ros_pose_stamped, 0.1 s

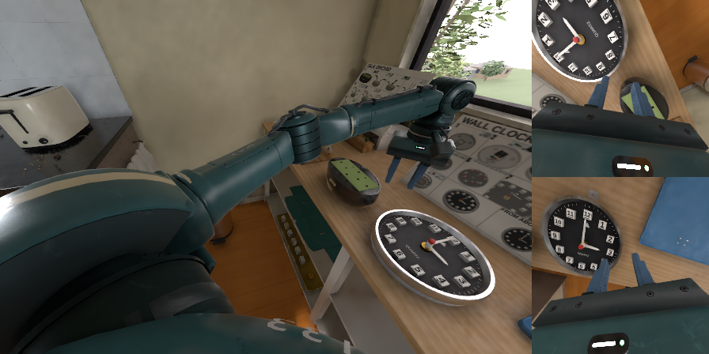R 584 -179 200, 0 1 -100, -1 -100 -1, 40. L 601 75 188, -1 -3 -100, -22 98 -2, 40. Base. Head 45 38. Camera 90 61 490, 56 56 -62, 71 -71 0
right_pose: {position: {x: 0.5842, y: -0.1791, z: 0.1995}, orientation: {x: -1.000, y: 0.004, z: -0.002, w: 0.005}}
right_gripper: {position: 0.0400}
left_pose: {position: {x: 0.6006, y: 0.0745, z: 0.1879}, orientation: {x: 0.108, y: -0.994, z: 0.013, w: 0.008}}
left_gripper: {position: 0.0396}
base: {forward: 0.0000, left: 0.0000, turn_left: 0.000}
head: {pan: 0.786, tilt: 0.664}

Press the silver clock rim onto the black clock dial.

finished: true
